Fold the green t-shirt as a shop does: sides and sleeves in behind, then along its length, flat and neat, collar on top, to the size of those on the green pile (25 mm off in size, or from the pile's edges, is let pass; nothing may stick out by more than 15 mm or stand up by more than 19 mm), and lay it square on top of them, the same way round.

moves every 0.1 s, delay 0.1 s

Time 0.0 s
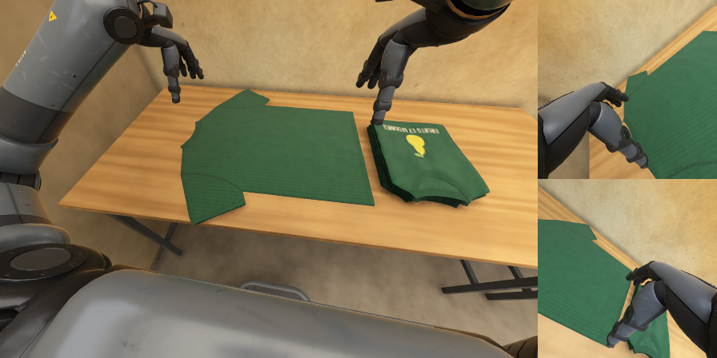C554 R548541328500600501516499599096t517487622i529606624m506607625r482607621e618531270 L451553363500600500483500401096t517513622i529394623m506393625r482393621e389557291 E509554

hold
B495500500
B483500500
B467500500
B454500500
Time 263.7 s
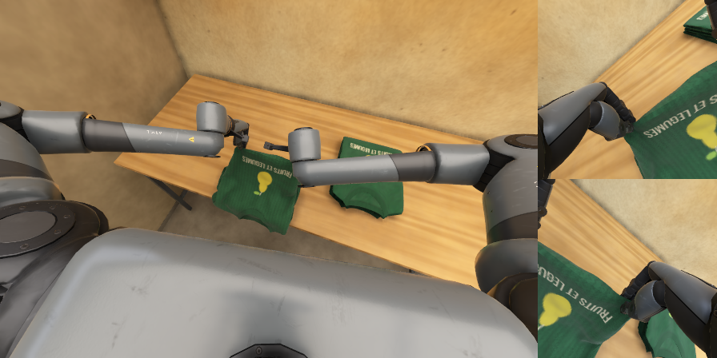C562 R525631340497600492534508594002t513535624i524553626m506555626r487546620e603561289 L477631357497600492466491406000t513461623i524451625m506447625r487453621e393551299 E509562

R504508509 L504508510499500501500
R505510511 L505509511
R506511512499501500500 L505510512
R506512513 L505512513499500500500
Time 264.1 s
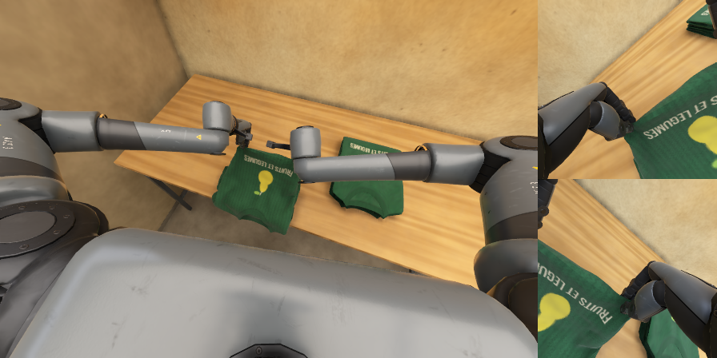C562 R527634344497600491533509594002t513535624i524553626m506555626r487546620e602562289 L479634361496600491467490406000t513461623i524451625m506447625r487453621e396553302 E509562

R506512514499500501500 L506513514
R507513515 L507514515
R508514516499500500500 L507514516500500501500
R507516516499500500500e495502503 L506515517499500501500
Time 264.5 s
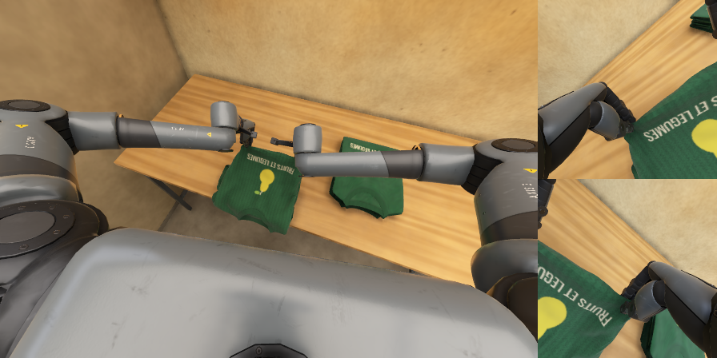C562 R530640350496599489533511594002t513535624i524553626m506555626r487546620e601564290 L482640367497599489467489406000t513461623i524451625m506447625r487453621e401558306 E509562

R507516517 L507515518
R508516518499500501500 L507516518499500500500
R507517518 L507516518
R507516518 L507516518
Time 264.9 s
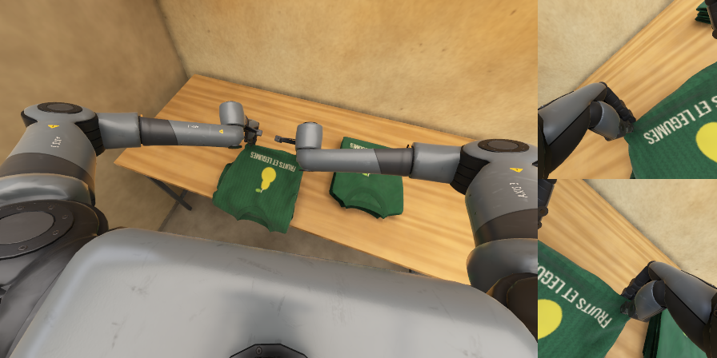C562 R533647357496599487533513594002t513535624i524553626m506555626r487546620e598566291 L485647375496599487467487407000t513461623i524451625m506447625r487453621e409562310 E509562

R508516517499501500500 L507516518500500500500e519507509
R508516517 L507516517499500501500
R507516517 L507516517
R507516517499500500500 L506515517
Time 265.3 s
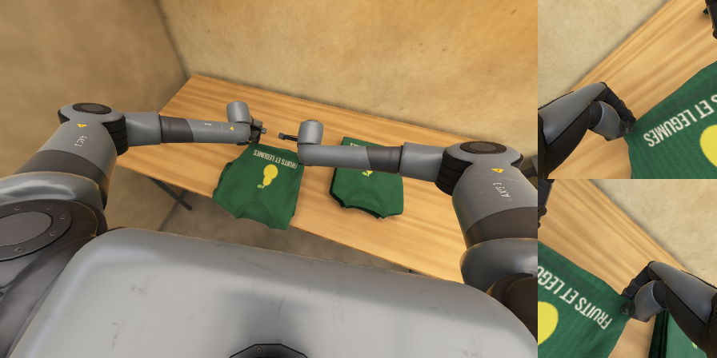C562 R536654365495599486534515593002t513535624i524553626m506555626r487546620e594569293 L488655382495599486467485407000t513461623i524451625m506447625r487453621e417566314 E509562

R506515516e488504505 L506515516500500500500
R506514515500500501500e489504504 L506514515499500500500
R506513515 L505513514
R506513513500500500500 L505512513
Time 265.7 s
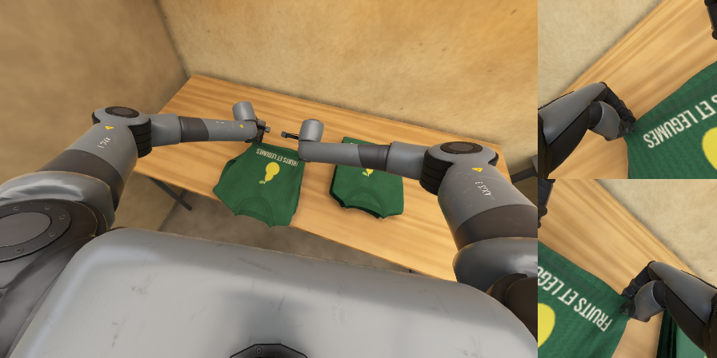C562 R539661372495599484533516593002t513535624i524553626m506555626r487546620e589571294 L491661390495599485467484407000t513461623i524451625m506447625r487453621e427570317 E509562

R505512512 L505512512
R505510511500500500500 L504511511500500501500
R504508509 L503509510
R503507507 L503507508
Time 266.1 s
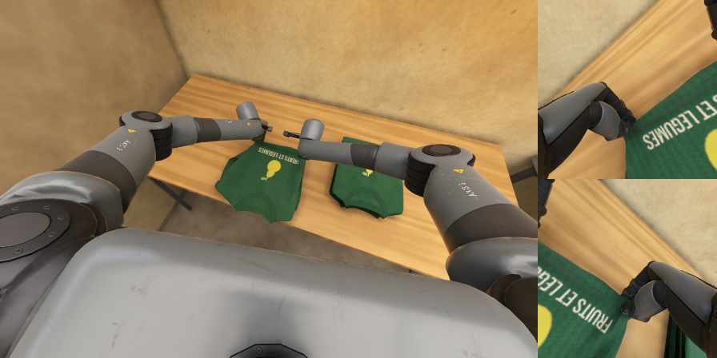C562 R541667378495599484533517593002t513535624i524553626m506555626r487546620e583575296 L493667395494599484467483407000t513461623i524451625m506447625r487453621e437574317 E509562

R503506506500500500500 L502505506
L501502503
R501501501
R500500500
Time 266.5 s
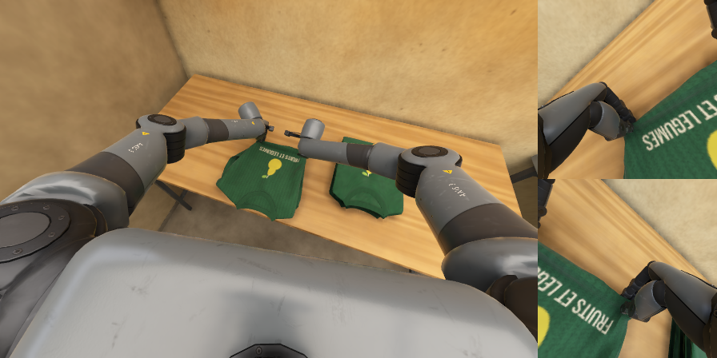C562 R542669381494599484533517593002t513535624i524553626m506555626r487546620e580576296 L494669398494599484467483407000t513461623i524451625m506447625r487453621e442576317 E509562

hold
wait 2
L500501500
R501500499 L501501500
hold
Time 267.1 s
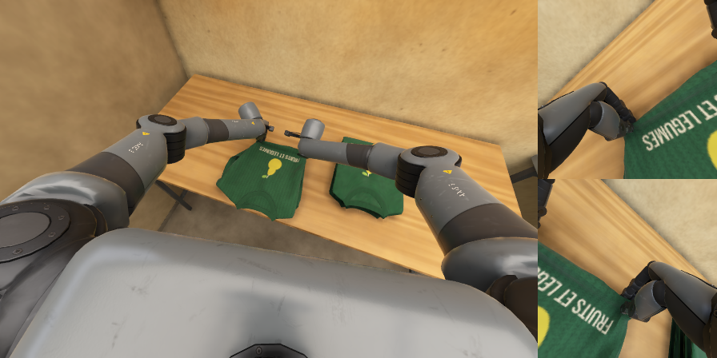C562 R542669381494599484533517593002t513535624i524553626m506555626r487546620e580576296 L494669398494599484467483407000t513461623i524451625m506447625r487453621e442576317 E509562

hold
hold
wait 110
Rt508534484i498479490m500490494r500501499 L500500500499500500500t508469484i499518491m500509494r500496501
Rt505511496i500499498m500505498r499511501 Lt505493496i501494500m500494498r499485502
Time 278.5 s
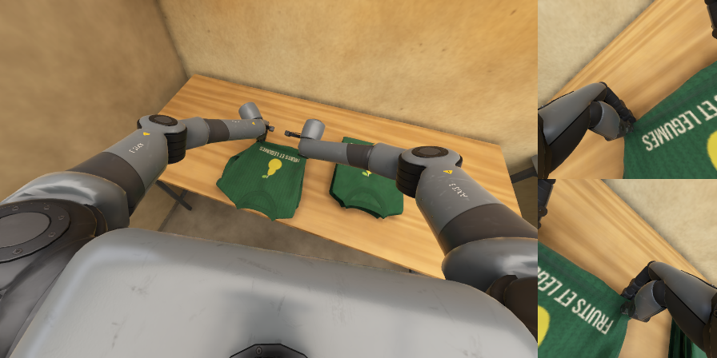C562 R542669380494599484533517593002t513535624i524553626m506555626r487546620e580576296 L494670398494599484467483407000t513461623i524451625m506447625r487453621e442576317 E509562

R501500501t503487500i502517500m500519499r498522502 L500499501t504517501i502480501m500485499r498474502
Rt503480501i502521500m500515499r498525502 Lt504524501i502477501m500480500r498474500
R500499500t502477500i502522498m500516499r498517500 Lt502525502i502478499m500483501r499486498
R499499500t501489500i501511499m500507500r499510499 L501499500500500499500t500512500i501489499m500490500r499495498
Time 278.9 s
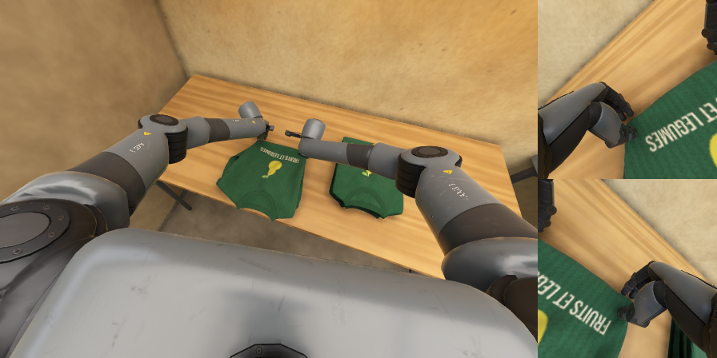C562 R543669381494599484533517593032t516523624i526570626m506572624r485570622e580576296 L494669398494598483467482407030t517477624i526430626m506430625r485426622e443576317 E509562

Rt500497499i500503499 Lt500503500
R500499500t500501500 L500499500m500499500r500499500
R500498501i500499500m500499500 Li500501500
L500499501
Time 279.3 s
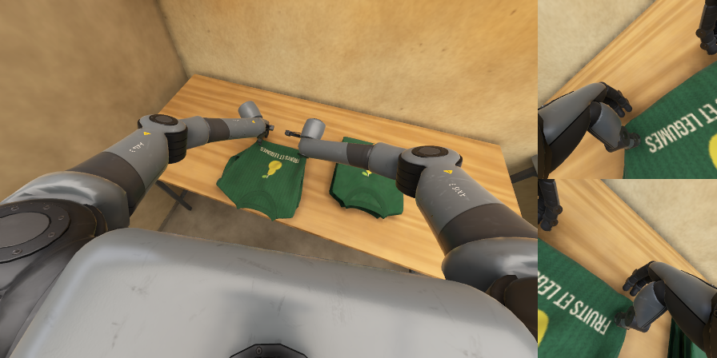C562 R543669381494599484533517593044t517516623i526577624m506577624r485576621e580576296 L494669398495598483467483407044t517484624i526423625m506423625r485424621e443576317 E509562

R500498501 L501498502
R501498501 L501497502
R501497502 L501496501
R501496502 L500496501
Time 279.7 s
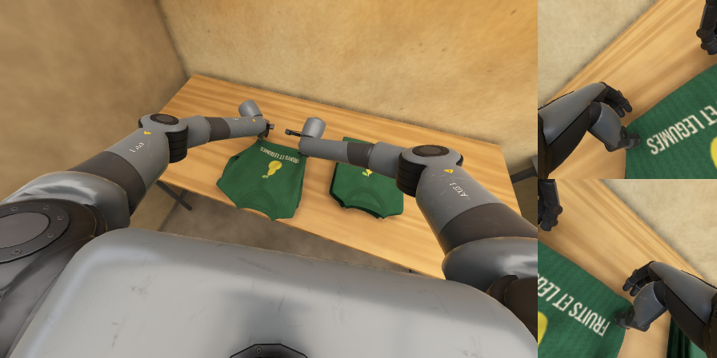C562 R543668381494599484533517593043t517517623i526576624m506576624r485577621e580576296 L495668399495598483467482407043t517483624i526424625m506423625r485423621e443576318 E509562

R500495501 L500495501
R500493500500501500500 L500493500
R500490500 L500490499501500500500
R500486499501501500500 L499487499
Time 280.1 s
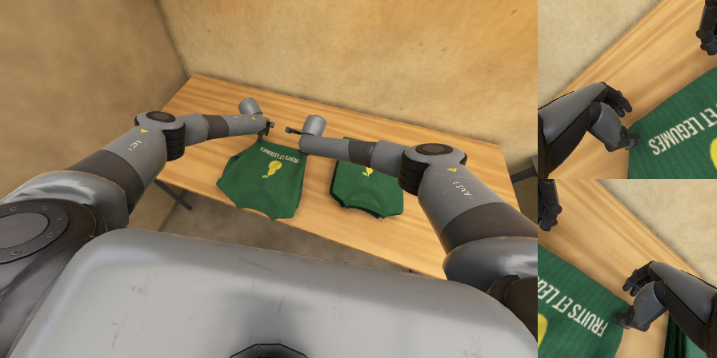C562 R543666382494599484534517593043t517517623i526576624m506576624r485577621e581575296 L495665399495599484467483407043t517483624i526424625m506423625r485423621e442574318 E509562

R499484498e510489501 L499485499501501499500
R500484498501500500500 L500484498e487489503
R499485497501500499500 L500485497e489487503
R499487498501501499500 L499487498501501500500e489491501
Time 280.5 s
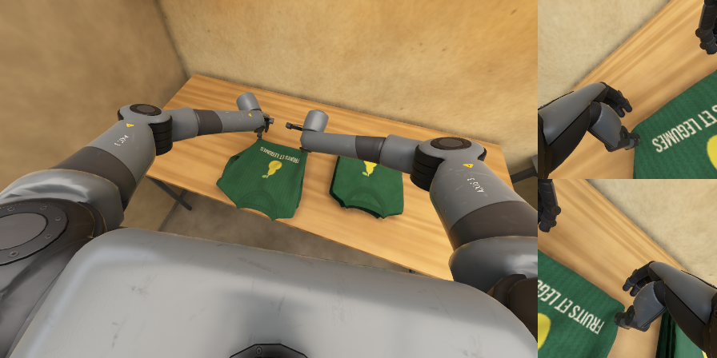C562 R543659381495599486534515593043t517517623i526576624m506576624r485577621e585571297 L495659398495599485466485407043t517483624i526424625m506423625r485423621e437571319 E509562

R499491497501501500500 L498491497
R498494493 L497494494501500500500
R496496489501500500500 L496496490502500499500
R494498484502500499500 L494498485
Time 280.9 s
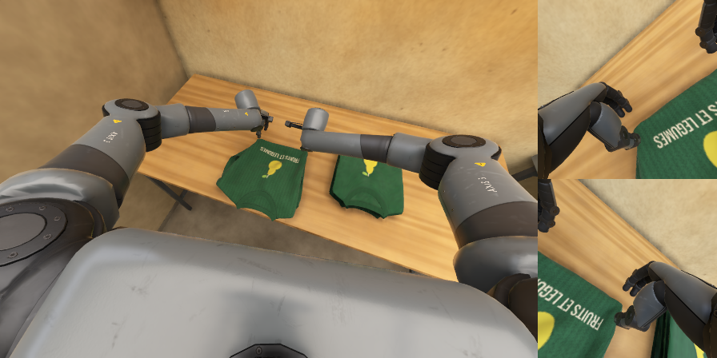C562 R542655379495599487535514593043t517517623i526576624m506576624r485577621e588568296 L494655396495599487465486407043t517483624i526424625m506423625r485423621e432567319 E509562

R492499478 L491498480502501499500
R489498473502501499500 L490498475
R488498470e511499493 L488499471501500499500
R488499467501500499500e510499493 L487498469502500499500
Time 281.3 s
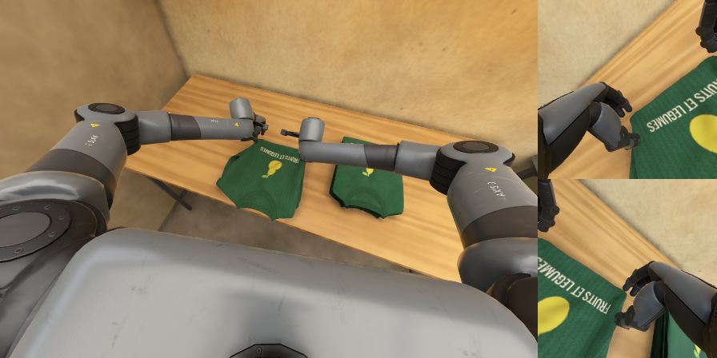C562 R538654369496599491536510593043t517517623i526576624m506576624r485577621e593569293 L490654387497599490464490407043t517483624i526424625m506423625r485423621e421567315 E509562

R487499466501500499500e509502493 L486499468
R487500465501500500500e508504493 L487500467501501499500
R487499465501500500500e506504494 L487500467501501499500
R488499468502501499500e504505494 L488500469501500500500
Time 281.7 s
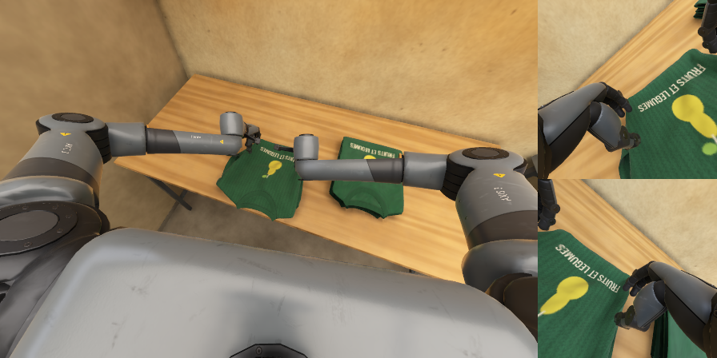C562 R532654354497600493537508593043t517517623i526576624m506576624r485577621e597570290 L484654373498600493464493407043t517483624i526424625m506423625r485423621e408567309 E509562

R489500470e502506495 L488500472501500500500
R489501472501500500500e501506496 L489501474501501499500
R490501475 L490502475
R491502476500500499500 L491503476500500500500
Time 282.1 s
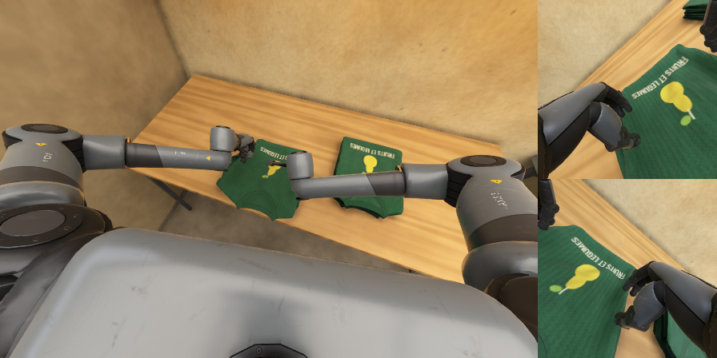C562 R528654342498600496537505593043t517517623i526576624m506576624r485577621e598572288 L479654361499600495463495407043t517483624i526424625m506423625r485423621e399566301 E509562

R491504476500500499500 L491503477501500500500
R490505476501500500500 L490504476
R491505476e497507498 L490506476
R491506476 L490507476501500500500
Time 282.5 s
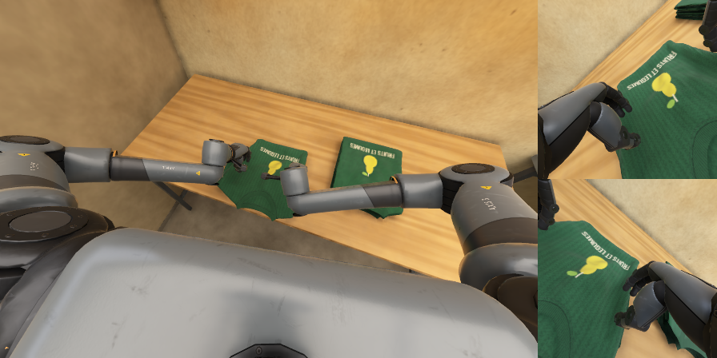C562 R523656331498600497537504593043t517517623i526576624m506576624r485577621e598576286 L475655350499600497463496407043t517483624i526424625m506423625r485423621e393566294 E509562

R491507477501500499500 L491508477e491499488
R491508476 L491509477
R491509477 L491509477500500499500
R491509478501500500500 L491509477501500499500
